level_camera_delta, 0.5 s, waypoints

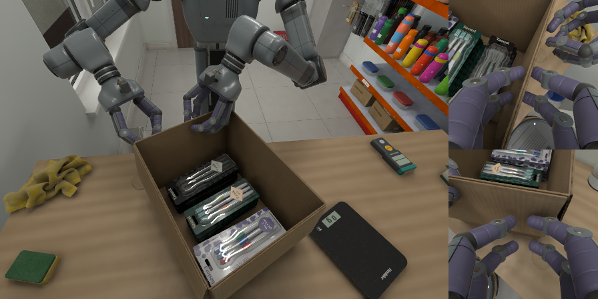R -201 469 424, 48 74 -47, -69 0 -72, 14, tips 22 -18 176, 22 16 175, -22 17 176, -22 -18 176. L -67 448 462, -50 78 -38, -77 -20 61, 6, tips 22 19 174, 22 -6 174, -22 -24 175, -22 6 174. Camera 657, 2 77 64, 100 -2 0

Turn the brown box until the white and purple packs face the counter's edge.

R468501426497485496504t500500500i500504502m500500500r500500500 L436499467498484501494t500487495i500523488m500524491r500477487
